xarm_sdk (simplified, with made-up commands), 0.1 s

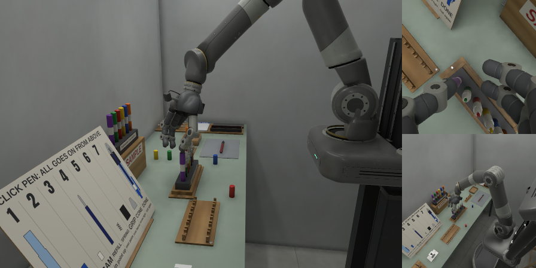R 588 19 168, 21 31 -93, 74 -67 -5, 31, tips 0 -28 175, 30 26 178, 0 27 179, -30 122 159. Base. Camera 365 950 522, 15 -94 -32, -99 -15 -1
arm.set_servo_cartesian([588.0, 18.8, 168.3, -176.9, -21.9, 46.9])
arm.set_gripper_position(174)
arm.move_thumb(0.0, -27.9, 175.4)
arm.move_index(30.3, 25.8, 177.9)
arm.move_middle(0.0, 26.5, 178.5)
arm.move_ring(-30.3, 122.1, 159.4)
base.move(0.0, 0.0, 0.0)

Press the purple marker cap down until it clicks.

arm.set_servo_cartesian([586.1, 19.9, 150.2, -177.2, -21.8, 47.1])
arm.set_gripper_position(180)
arm.move_thumb(0.0, -29.1, 176.0)
arm.move_index(30.3, 26.1, 178.0)
arm.move_middle(0.0, 26.6, 178.5)
arm.move_ring(-30.3, 125.8, 155.8)
